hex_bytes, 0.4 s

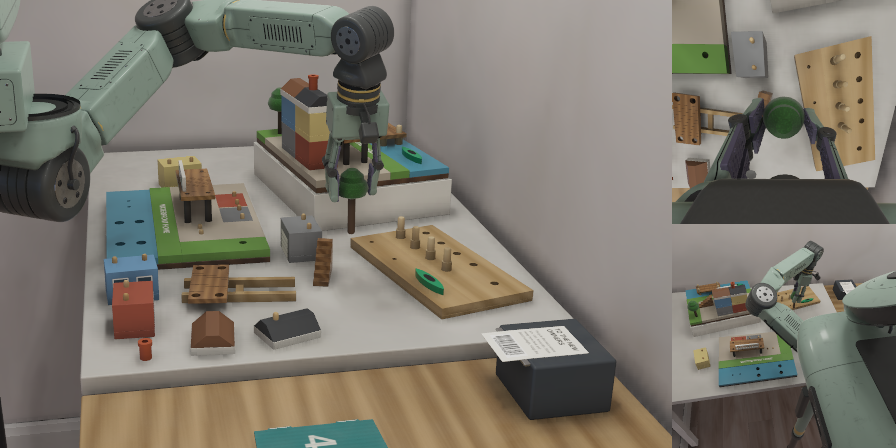R 33 496 1480, -3 98 21, 98 -1 21, 50. Base. Camera 645, 1 36 93, 100 -2 0

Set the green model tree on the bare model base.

A6F405847800800800A29800800800
